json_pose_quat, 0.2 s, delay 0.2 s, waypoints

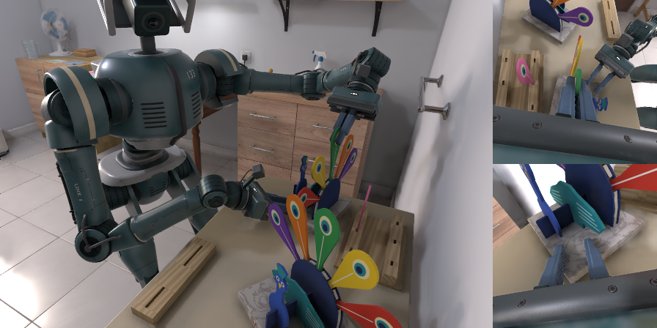R 417 119 34, 39 83 -40, 90 -43 0, 28. L 493 192 225, 5 -70 -71, -100 -7 0, 3. Base. Camera 797 -423 506, -61 63 -47, 71 70 1
{"right": {"position": [0.417, 0.119, 0.034], "rotation": [0.294, -0.706, -0.448, -0.463], "gripper": 0.028}, "left": {"position": [0.493, 0.192, 0.225], "rotation": [0.260, 0.677, -0.629, 0.280], "gripper": 0.003}, "base": [0.000, 0.000, 0.000]}

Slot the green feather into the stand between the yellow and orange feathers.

{"right": {"position": [0.417, 0.119, 0.026], "rotation": [0.290, -0.714, -0.447, -0.454]}, "left": {"position": [0.493, 0.192, 0.205], "rotation": [0.260, 0.678, -0.628, 0.280], "gripper": 0.000}, "base": [0.000, 0.000, 0.001]}
